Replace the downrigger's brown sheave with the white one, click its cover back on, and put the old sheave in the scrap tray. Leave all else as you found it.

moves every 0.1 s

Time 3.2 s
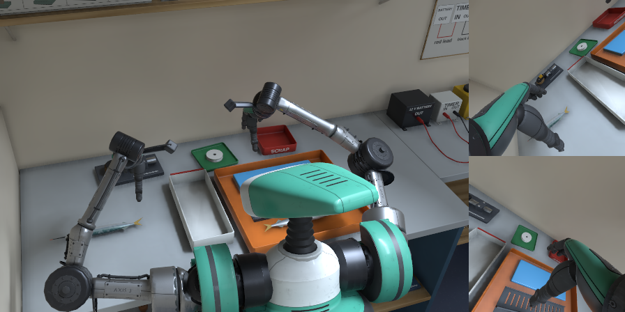C537 R519723572500600500480500598096t515488623i521606624m504606625r487607622l472604602e599714533 L442726517500600499520499402096t515512623i521394624m504394625r488393622l472396602e417729433

hold
Lm500502500
Li498500500m500519499r500511501l500502501
Li496500500m500544485r500542494l502524507
Li495500500m501556462r502564467l506554496
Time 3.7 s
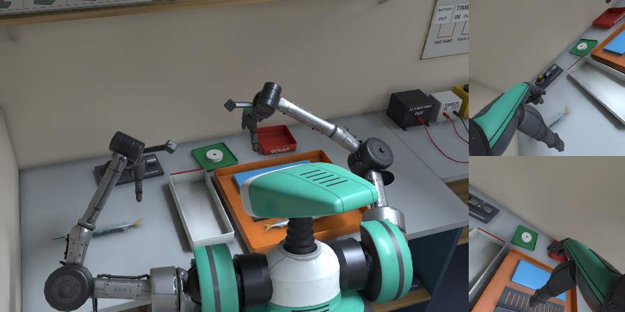C537 R519723572500600500480500598096t515488623i521606624m504606625r487607622l472604602e599714533 L442726517500600499520499402092t515512623i519394624m504414623r487408622l472401605e417729433

Lm502543456r503553447l507562468
Li498500500m502519467r502525453l504540454
Lr501504475l502513464
Lm501501493
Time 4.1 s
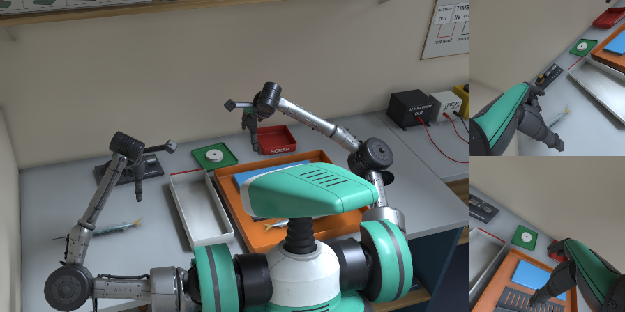C537 R519723572500600500480500598096t515488623i521606624m504606625r487607622l472604602e599714533 L442726517500600499520499402072t515512623i516395624m506456578r490460568l478461564e417729433

Lm500500496r500500498
Lr500500498l501500498
Ri501500500r500489501l500498501
Ri502500500m501500500r500458494l502476507 Ll500500498
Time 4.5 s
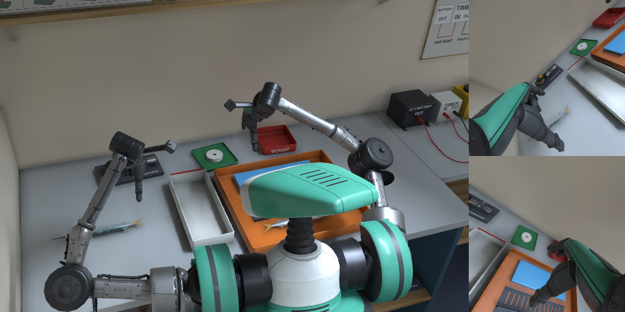C537 R519723572500600500480500598096t515488623i522605624m504606625r487601622l472603603e599714533 L442726517500600499520499402072t515512623i516395624m506456575r490460566l479461562e417729433

Rm502500500r502436467l506446496 Ll500500498
Rm502500500r503447447l507438468
Ri501500500r502475452l504461454
Rl501487464 Ll500500499
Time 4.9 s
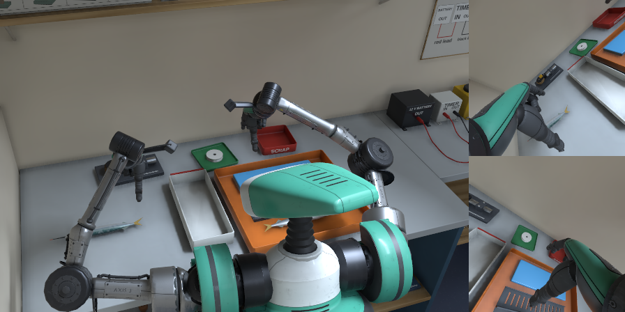C537 R519723572500600500480500598096t515488623i523605624m506606625r490540570l478538570e599714533 L442726517500600499520499402072t515512623i516395624m506456575r490460566l479461560e417729433

Rl501500483
Ri500498501r500500498l501500495
R497501501500499500500t500506501i500491501m500494500l501500496 L499500503t500494501i500505501
R491504503500497500500t500511501i500486501m500488500 L496502509500499500500t500489501i500511501
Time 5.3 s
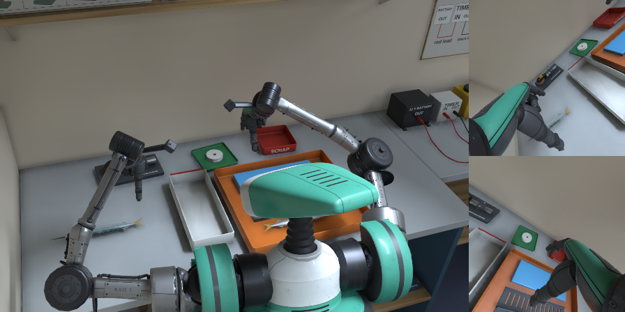C537 R518723572500600500479500598095t515491624i523599626m506603625r490540567l479539560e598714533 L442726518500600499521499402067t515509624i516398625m506456575r490460566l478461560e417729433

R484507505500495500500t500511501i500488500m500488500 L492504521t500488501i500512501
R479510507500493500500t500506500i500497499m500490500 L487507534500498500500t500487500i500513500
R475511508500491500500t500505500i500499500 L483509543500497500500t500487500i500513500
R475511508500491501500t500507501i500497500r500501499 L481510548501496500500t499487500i499513500
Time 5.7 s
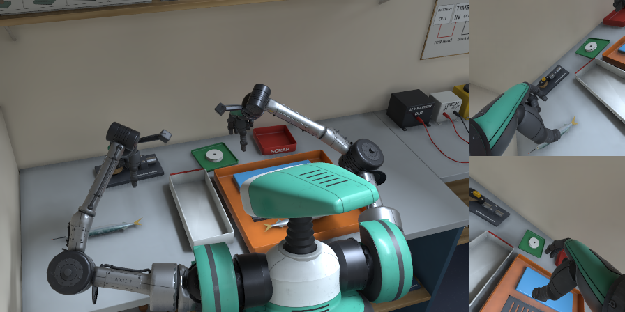C537 R510727575501600500470501595077t515500624i524592625m506592625r490540566l479539559e593715533 L437729530500600498523499403046t515495624i516413625m506456575r490460566l478461560e417727441

R475510508501491501500t500517501i500491501m500494500r500500497l500501498 L480511551501496500500t500492500
R475511508501492500500t500501500i500499500m501500500r500501500l501500500 L480511552501496500500t501486499i501513499m500500498r500499499l501499499e506492532
R475511508500492500500i500502500m500501500r500500501l500500501 L480511552501496501500t500499500i500502500m500500499r500499500l501500500
R475511508500491501500 L480510551501496501500t500498500i500502500
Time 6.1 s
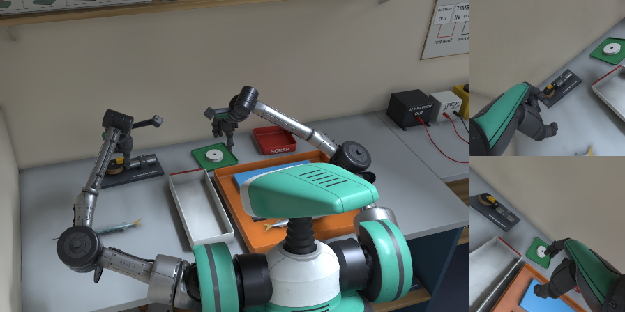C537 R498732579501600499456501590070t515505625i524589626m506590625r490540566l479539559e585717533 L427734555500600498529498404027t515483624i516425625m506456574r490460565l479461559e419724455

R475511508501491501500i500502500m500501500 L480511551501497500500t500493499i500509499
R475511508501492501500 L480510552502497500500t502475495i503526494m500500497r500500497l500500498
R477509507500493501500 L480511552502496501500t500497500i500503500m500500501r500501500l500499500
R482508505500494500500 L481512551502496501500t499507501i499490501r500500501l500500501e523494543
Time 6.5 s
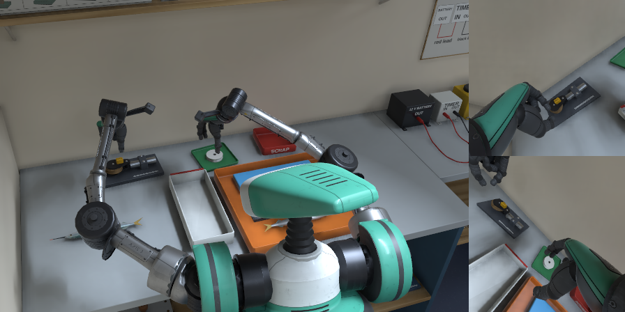C537 R488737582500600500446501584072t515503624i524590626m506591625r490540566l478539560e576719531 L419739576501600499534498406009t516471623i517438623m506456573r490460565l479461559e425722473

R490505503501496500500 L483517546501496501500i498483503m500500502r500500502l500500501e525496539
L487522537502496501500e521501532
R500501500 L492525525501497501500e514507521
L496518515
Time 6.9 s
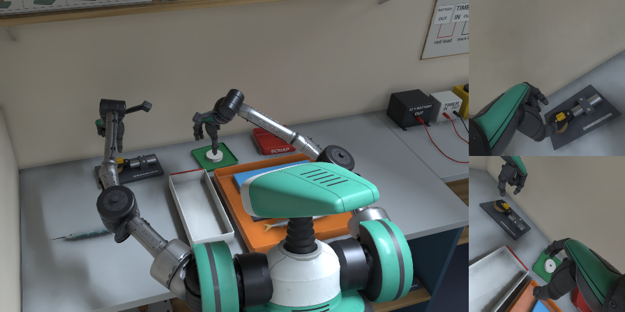C537 R486738583500600500444500583072t515503624i524590626m506591625r490540566l478539560e573719530 L414749590500600499537499407027t515482624i515425625m506456574r490460566l479461560e435722487

L498510506
hold
R501499499 L500499500
hold
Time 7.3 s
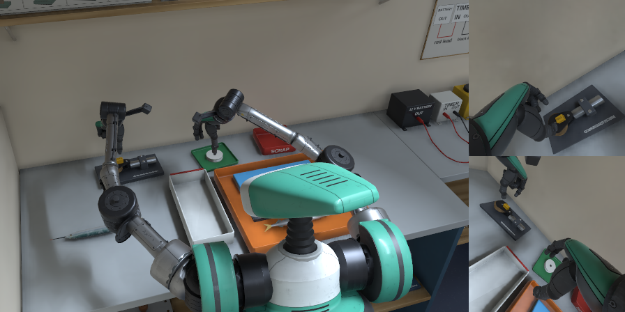C537 R486738583500600501444500583072t515503624i524590626m506591625r490540566l478539560e573719530 L414750591500600500538500407027t514483624i515425625m506456574r490460566l479461560e435723488

hold
R501500500 L502500500
R504499500 L504499501 B501501502
R507499500500501500500 L507499502 B501501504
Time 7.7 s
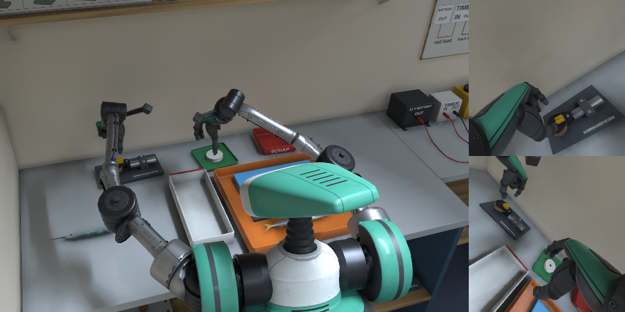C537 R487738583500600501444499583072t515503624i524590626m506591625r490540566l478539560e574719530 L414750591500600500538500408027t514483624i515425625m506456574r490460566l479461560e435723488

R509500501 L509499504500501500500 B502502506
R512500501499502500500 L513500506500502500500 B503503508
R515499502 L516499507500502500500 B503504510
R517500502500503500500 L518501508500502500500 B503504512
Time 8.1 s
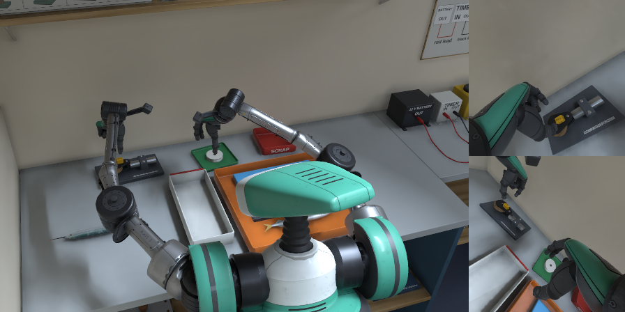C537 R486738583500600500444500583072t515503624i524590626m506591625r490540566l478539560e575720534 L414750592500600499538500408027t514483624i515425625m506456574r490460566l479461560e434723488

R520499502500503500500 L521499509500503500500 B504504514
R523499502500503500500 L524499510500504500500 B505505515
R526500503500503500500 L526500511500504500500 B506506516
R527500503500504500500 L529500512501503500500 B506506518
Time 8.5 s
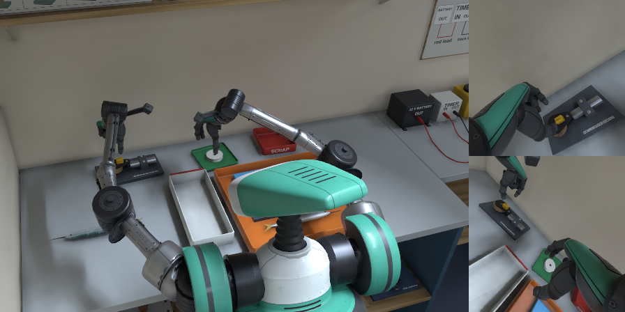C537 R487738583500600501444499583072t515503624i524590626m506591625r490540566l478539560e577721539 L414750592500600500537500407027t514483624i515425625m506456574r490460566l479461560e432723487

R529500503500504500500 L530499513500503500500 B506506520
R531499503499504499500 L533499514500504500500e512496512 B507507521
R533498504499504499500 L534499514500505500500e512495511 B507508522
R533500504500505500500 L534500515500505500500 B507508523
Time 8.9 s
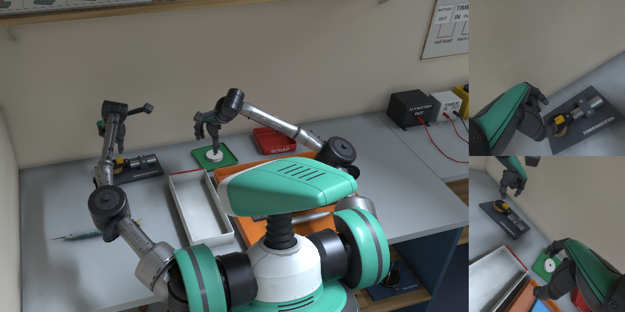C537 R487738583500600500444500583072t515503624i524590626m506591625r490540566l478539560e578722545 L414750592499600499538500407027t514483624i515425625m506456574r490460566l479461560e429722487

R535500503500505500500 L536500515500505499500 B508508523
R536499503500505500500 L538499516501505499500 B508508524
R536500505499505499500 L539500517500505500500 B508508524
R536500504499505499500 L538500516500505500500 B508508525
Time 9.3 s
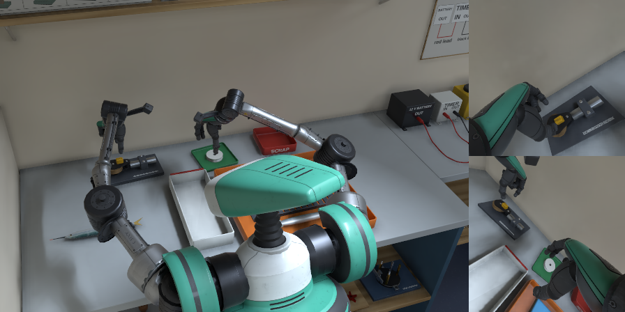C537 R487738583500600500445500583072t515503624i524590626m506591625r490540566l478539560e578724550 L415750592500600500537500407027t514483624i515425625m506456574r490460566l479461560e427722487

R537499503500504500500 L538498515500505500500 B508508525
R537500503500504500500 L538499515500505500500e516496513 B508508525
R536499504500505499500 L539499516500505500500e517496512 B508508524
R535499504500505499500 L537499516500504500500e518497513 B508508523
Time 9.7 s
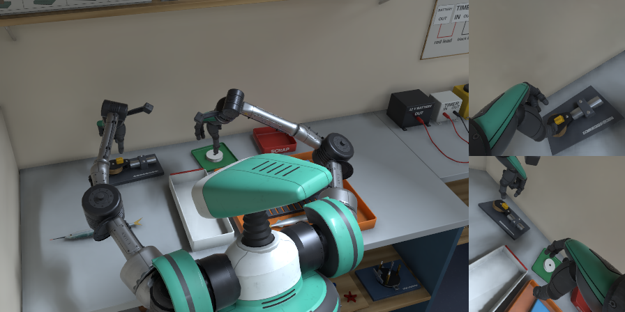C537 R487738583500600501444499583072t515503624i524590626m506591625r490540566l478539560e578726555 L415751592500600499537499407027t515483624i515425625m506456574r490460566l479461560e426721486

R534499504500505499500 L535500516500504500500 B507508523
R534499503499504500500 L535498515501505500500 B507508523
R532500502499504500500 L534499513501505500500 B507508522
R530499503500504499500 L532499513500504500500 B507507520
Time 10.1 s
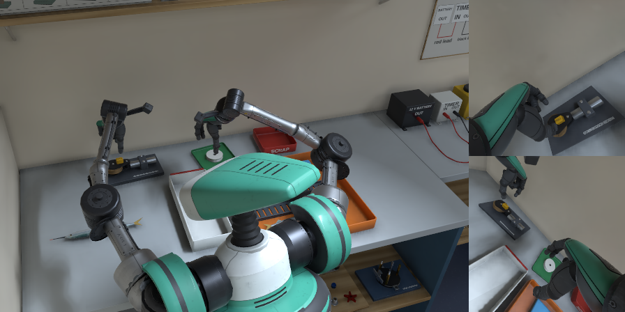C537 R487738583499600500444499583072t515503624i524590626m506591625r490540566l478539560e578727557 L415750592500600500537500407027t514483624i515425625m506456574r490460566l479461560e425721486

R528500503500504499500 L529501513500504500500 B506506519
R527500503500504500500 L528500512500503500500 B506506518
R525499503500503500500 L526499510500503500500 B505506517
R521499502500503500500 L523499509500503500500 B505505515
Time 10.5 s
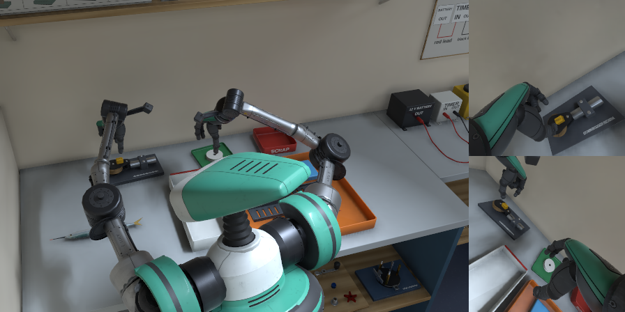C537 R487738583500600501444499583072t515503624i524590626m506591625r490540566l478539560e577728559 L415750592500600500538500407027t515483624i515425625m506456574r490460566l479461560e426721486

R519499501 L520500508500503500500 B504504513
R517499502500502500500 L518499508 B504504511
R514500502500502499500 L515499507501502500500 B503503509
R511500501500502499500e510497496 L512499505 B503502508
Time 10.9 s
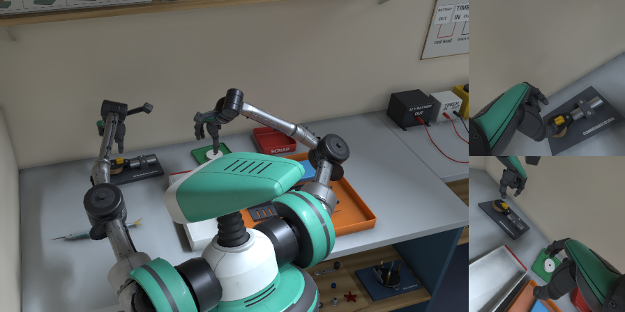C537 R487738583500600501444500583072t515503624i524590626m506591625r490540566l478539560e576729559 L415750592500600500538500407027t515483624i515425625m506456574r490460566l479461560e427721486

R508500501 L508500503500501500500 B502502506
R506499500 L505499502 B501502503
L503499501
hold
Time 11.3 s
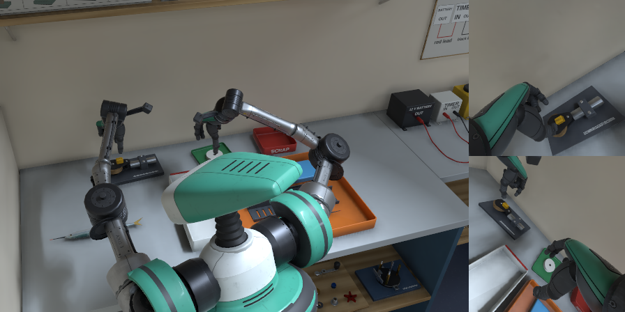C537 R487738583500600501444500583072t515503624i524590626m506591625r490540566l478539560e577728558 L414750592500600500538500407027t514483624i515425625m506456574r490460566l479461560e428720486

hold
hold
hold
L500504498t501495500i500504500
L499509497
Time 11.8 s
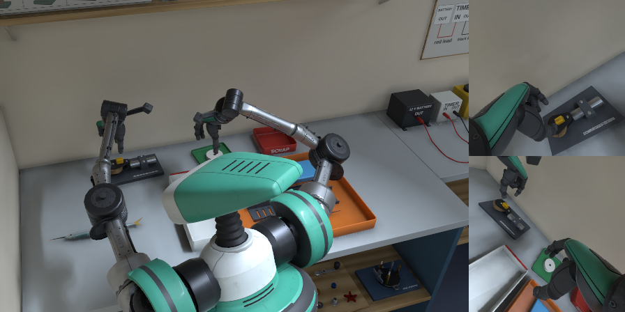C537 R487738583500600501444500583072t515503624i524590626m506591625r490540566l478539560e577728559 L415751592500600500538500407026t515482624i515425625m506456574r490460566l479461560e427721486

L498517496t501495500
L498523495t500496500i500504500
L499522496t500497500i500504500
L499517499t500497500
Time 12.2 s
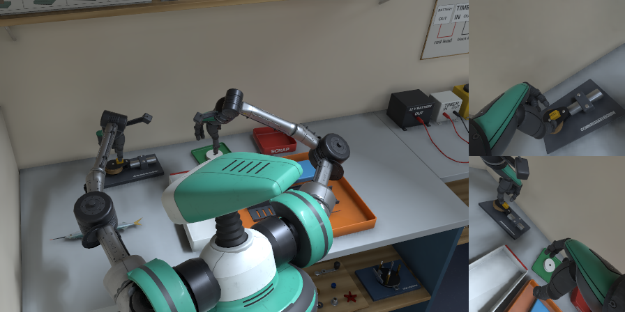C537 R487738583500600500444500583072t515503624i524590626m506591625r490540566l478539560e577728558 L414759590500600500538500407018t515476624i515430625m506456574r490460566l479461560e421725483

L500512500t500497500i500504500
L501510500t500496500i500504500
hold
Lt500496500i500504500
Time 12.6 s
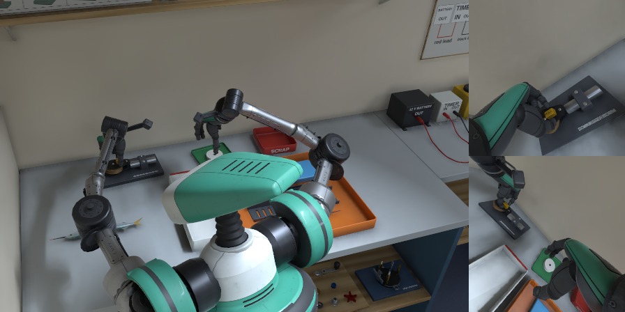C537 R487738583500600501444500583072t515503624i524590626m506591625r490540566l478539560e577728558 L414764590500600500538500407012t516472624i516434625m506456574r490460566l479461560e420727483

L500499499t500496500i500504500
Li500504500
Lt499497500i500504500
L500500500t499496500i500504500
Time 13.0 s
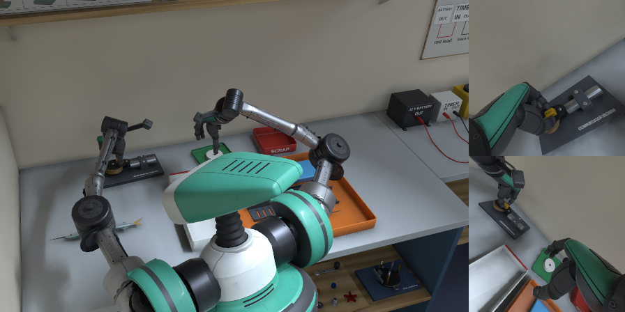C537 R487738583500600501444500583072t515503624i524590626m506591625r490540566l478539560e577728558 L414763590500600500538500407006t515469624i516439625m506456574r490460566l479461560e420727483

Li500504500
Lt500501500i500505500
Li500503500
Lt501494498i501505498r500500499
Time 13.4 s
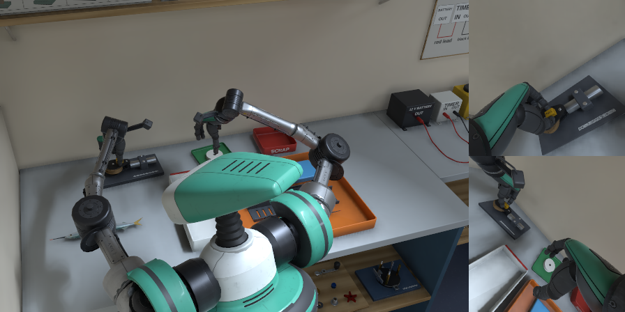C537 R487738583500600501444500583072t515503624i524590626m506591625r490540566l478539560e577728558 L414763590500600500538500407005t515469624i516442626m506456574r490460566l479461560e420727483

Lt501488497i502509496m500500497r500500497l500500497
Lt501484495i502513494l501500497
Li502513495m500500497r500500497
Lt501486496m500500497r500500497l501499497
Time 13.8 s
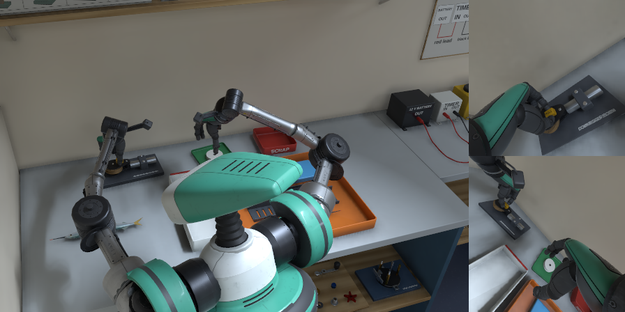C537 R487738583500600501444500583072t515503624i524590626m506591625r490540566l478539560e577728559 L414764590500600500538500407002t515467624i516443625m506456571r490460563l479461557e420728483

Lm500500497
Lm500500497r500500497
Lm500500497r500500497l500500498
hold
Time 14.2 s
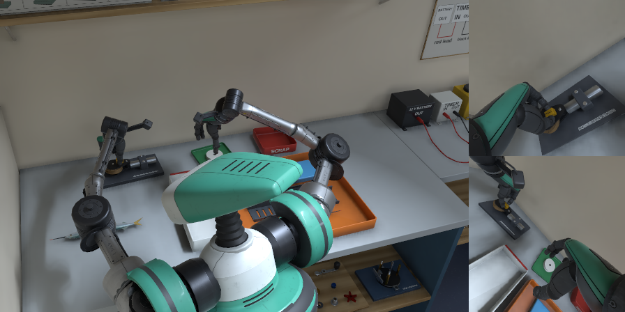C537 R487738583500600501444500583072t515503624i524590626m506591625r490540566l478539560e577728558 L414764590500600500538500407002t515467624i516443625m506456567r490460559l479460554e420728483

Lt502482494i503516494m500500497r500499498l500500498
Lt503472488i505526487m500500497l500499499
L500497500t504466484i506531483l500499499
L501488500t504465483i506532482m500499498r499499499l500499499
L501480500l500499499
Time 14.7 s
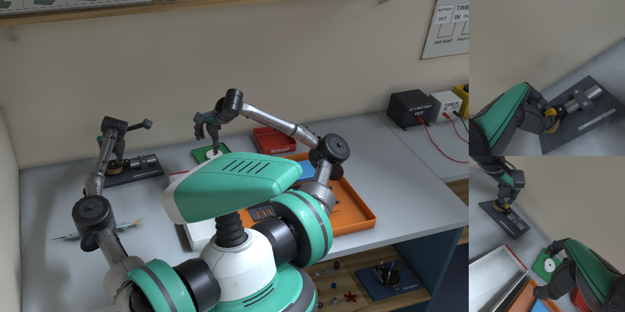C537 R487738583500600501444500583072t515503624i524590626m506591625r490540566l478539560e577728559 L414763590500600500538499407001t515466624i517443625m506456564r490459558l479459552e420727483

L501480499r500499498l500499499
Lm500500499r500499499
hold
hold
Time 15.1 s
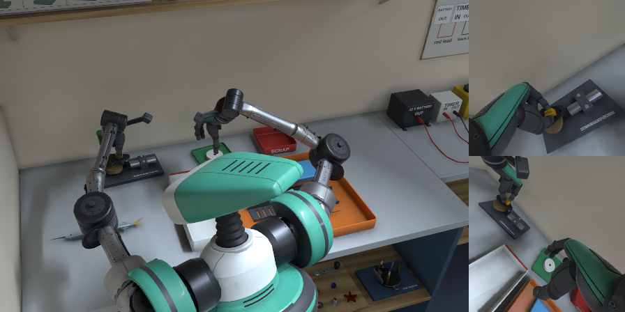C537 R487738583500600501444500583072t515503624i524590626m506591625r490540566l478539560e577728558 L414758590500600500538500407001t513465624i517443625m507455563r490458556l478458551e421725483

hold
hold
Lt508466484r500499499
L500499499
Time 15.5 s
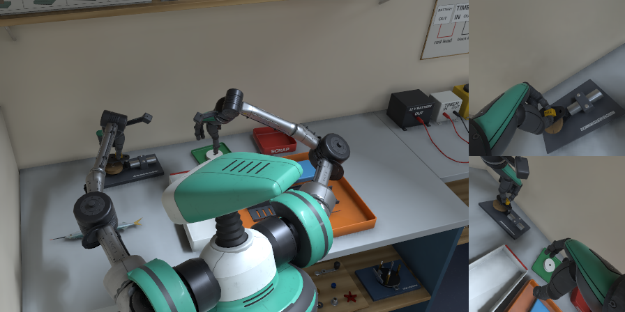C537 R487738583500600501444500583072t515503624i524590626m506591625r490540566l478539560e577728558 L414758590500600500538500407001t512465624i517443625m507455563r490458556l478458551e421725483

hold
hold
hold
R494500500 L500492500t508472488i505526488
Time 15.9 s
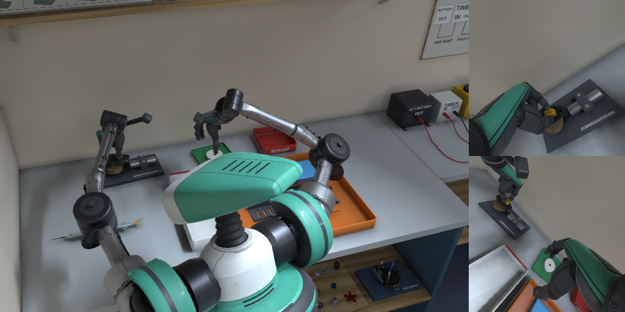C537 R487738583500600501444500583072t515503624i524590626m506591625r490540566l478539560e577728558 L414758590500600500538500407001t513465624i517443625m507455563r490457556l478458551e421725483

R486502500 L498484499t507477491i503521491
R474505501 L491475493t507480493i503518493
R463507502500499500500 L482469486t505483494i503516494
R453508502 L471467479t503485495i500515494e486485484
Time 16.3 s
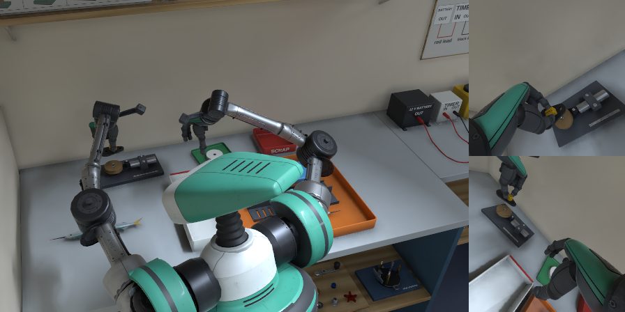C537 R474740584501600500443500582072t515503624i524590626m506591625r490540566l478539560e567728561 L409747586500600500538500407002t517465624i517442626m507455563r490457556l478458551e420721482

R448509502 L464468475t502486496i501514495e484484482
R446509502500499501500 L461469472t501487496i501513495
R446510502 L462469472t501488496i502512496
R447510503501499501500 L462469472i501511496
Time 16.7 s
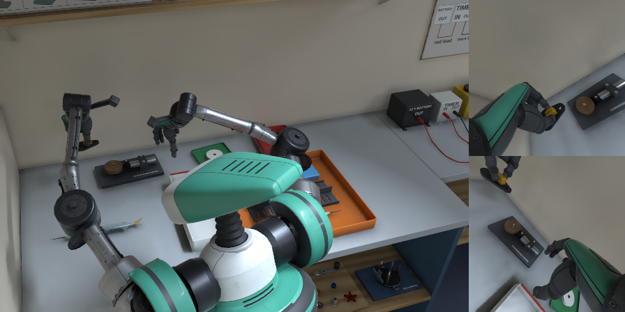C537 R451745585501600499442501582072t515503624i524590626m506591625r490540566l478539560e548727563 L392734575500600500538500408002t517466624i516442626m507455563r490457556l478458551e414715475

R447509503501499501500 L462470473
R447509503501499501500 L464472475t501489496
R446509502501499501500 L469475477t501489497
R446509503501499501500 L478482483
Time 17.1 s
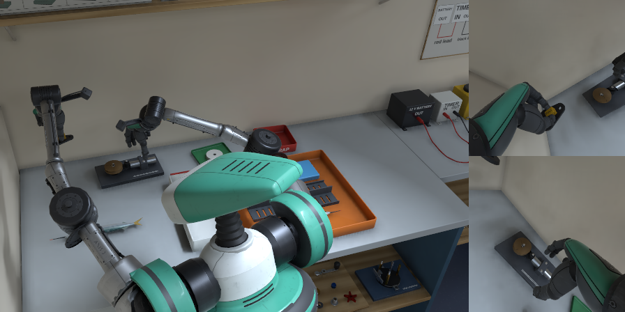C537 R428749587501600500441501581072t515503624i524590626m506591625r490540566l478539560e527726559 L377722565501600500538500408002t517466624i516442625m507455563r490457556l478458551e413710471

R447510503500499501500 L486488489t500489497
R452511503 L494494496
R460512503501499501500
R477513502 L501499500
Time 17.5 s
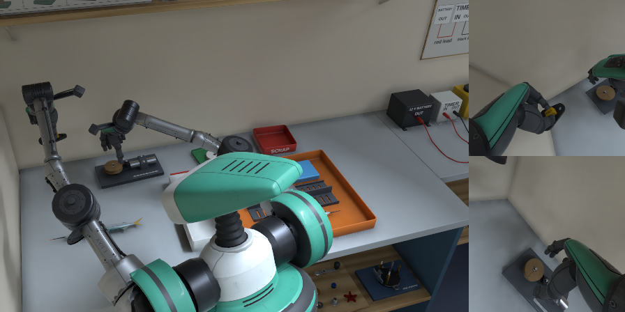C537 R410754588501600499440501580072t515503624i524590626m506591625r490540566l478539560e506726548 L375720563500600500538499408002t516466624i516442625m507455563r490457556l478458551e415708472

R492513500
R500508501
hold
R500499500
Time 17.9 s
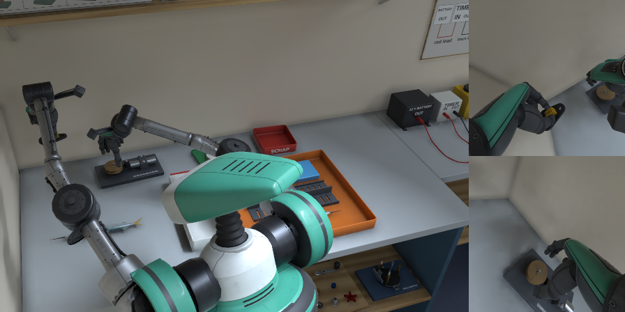C537 R409757588500600500440500580072t515503624i524590626m506591625r490540566l478539560e505727547 L375720563500600500538500408002t516466624i516442625m507455563r490457556l478458551e415708472

hold
hold
hold
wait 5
R501504502 Lt500489497i502511496
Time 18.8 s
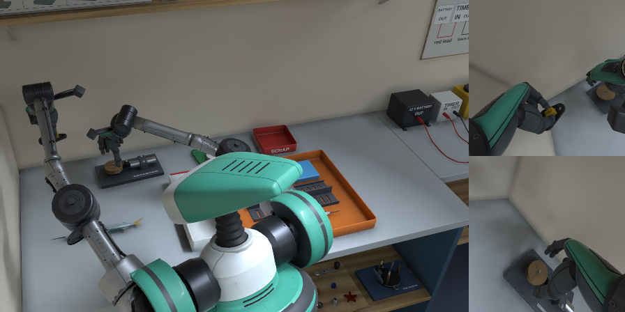C537 R409757588500600500440500580072t515503624i524590626m506591625r490540566l478539560e505727548 L375720563500600500538500408002t516466624i516442625m507455563r490457556l478458551e415708472

R501510503
R501516502
R501517501 L500500500
R500515501
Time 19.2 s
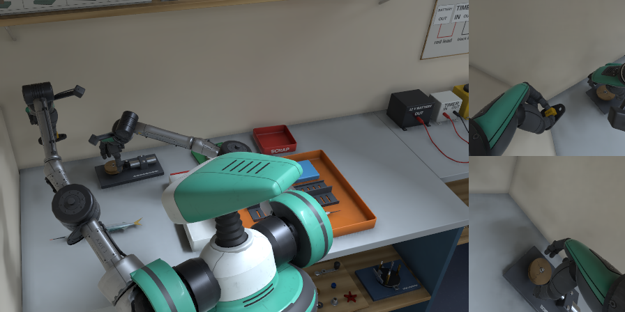C537 R409763589500600500440500580072t515503624i524590626m506591625r490540566l478539560e506730549 L375721563500600500538500408002t516466624i516442625m507455563r490457556l478458551e415708472

R500511500
R500506499
hold
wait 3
Rt500505500i500496500m500495500
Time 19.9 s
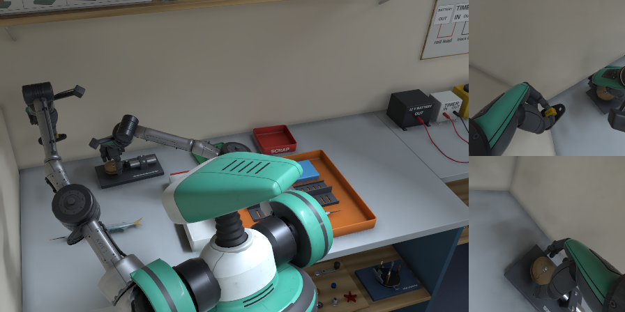C537 R409766589500600500440500580072t515503624i524590626m506591625r490540566l478539560e506732549 L375721563500600500538500408002t516466625i516442625m507455563r490457556l478458551e415708472

hold
Rt500505500i500496500m500495500
Rt500505500i500496500m500495500
Rt500504500i500496500m500495500
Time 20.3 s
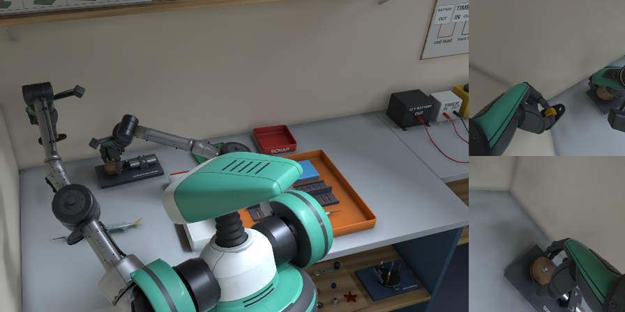C537 R409766589500600500440500580060t515509624i524585626m506584625r490540566l478539560e506731549 L375721563500600500538500408002t516466625i516442625m507455563r490457556l478458551e415708472

Rt500504500i500496500m500495500
Rt500504500i500496500m500495500
Rt500499500i500495500m500495500
Ri500495500m500499500
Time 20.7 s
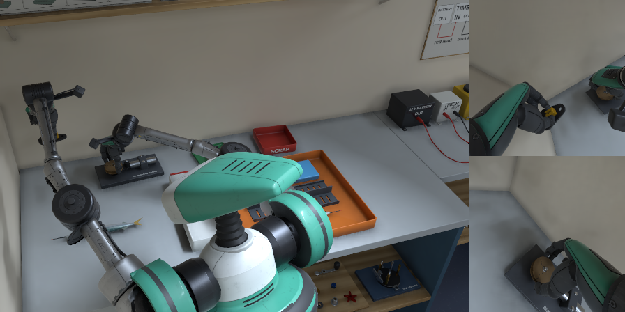C537 R409766589500600500440500580054t515510624i524580626m506580626r490540566l478539560e506731549 L375721563500600500538500408002t516466625i516442625m507455563r490457556l478458551e415708472

Ri500495500
Ri500498500m500501500
Rt500507500m500496499r500500499l501500499
Rt500512499i500495499m500494498r500500497l501500497
Rt501516499i499493499m500492498
R501496500i499492499r500500497
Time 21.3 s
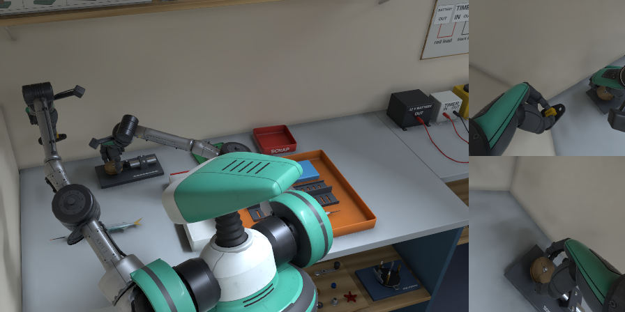C537 R409766589500600500440500580052t515511624i524578625m506579625r490540564l479539558e506731549 L375721563500600500538500408002t516466625i516442625m507455563r490457556l478458551e415708472

R501490500t501515499i499492499m500492499r500500497l501500497
R501481500t501515498
R502470500500501500500r500500497
R510465502500502500500r500500497l500500498
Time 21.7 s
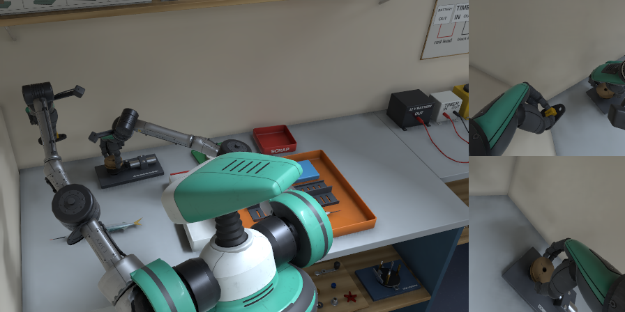C537 R410759589500600500440500580051t515512624i524578625m506578625r490540561l479539555e505728548 L375721563500600500538499408002t516466625i516442625m507455563r490457556l478458551e415708472

R524465507500503500500
R537475513500504500500r500501497l500500498 Lt500488496
R546487516500503500500
R550496517500503500500
